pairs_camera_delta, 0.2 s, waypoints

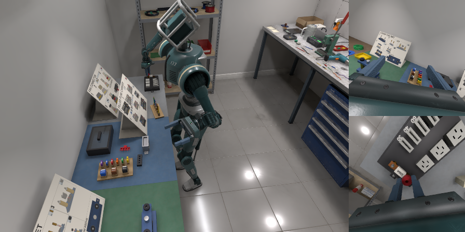R -244 -394 1938, 5 76 65, -46 60 -66, 25. L -12 91 998, -91 35 -24, -42 -62 67, 110. Base. Camera 1029, -4 -76 -65

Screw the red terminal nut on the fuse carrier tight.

R: position x=+0 y=-1 z=+1 rotation rx=+1.6 ry=+20.6 rz=+17.7 grip=-6 | base forward=+0 left=+0 turn_left=+0.0
